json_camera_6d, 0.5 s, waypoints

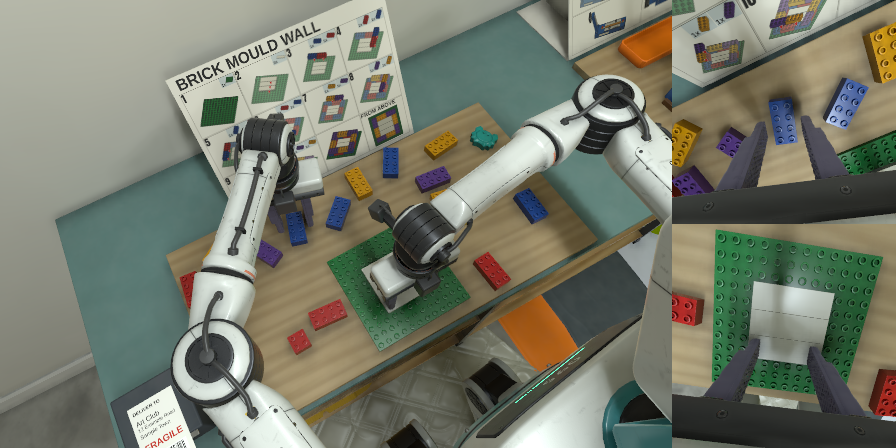R 126 120 811, 6 42 91, 87 -46 16, 63. L -79 -4 863, 6 42 90, 98 -21 3, 45. Base. Camera 834, -6 -42 -90
{"right": {"position": [0.126, 0.120, 0.811], "rotation": [-0.486, -0.780, 0.394, 0.872, -0.465, 0.156], "gripper": 0.063}, "left": {"position": [-0.079, -0.004, 0.863], "rotation": [-0.205, -0.881, 0.427, 0.977, -0.211, 0.032], "gripper": 0.045}, "base": [0.000, 0.000, 0.000]}

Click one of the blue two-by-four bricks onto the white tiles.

{"right": {"position": [0.128, 0.128, 0.829], "rotation": [-0.486, -0.777, 0.400, 0.872, -0.464, 0.157], "gripper": 0.063}, "left": {"position": [-0.078, 0.003, 0.880], "rotation": [-0.204, -0.880, 0.429, 0.977, -0.212, 0.030], "gripper": 0.045}, "base": [0.000, 0.000, 0.000]}
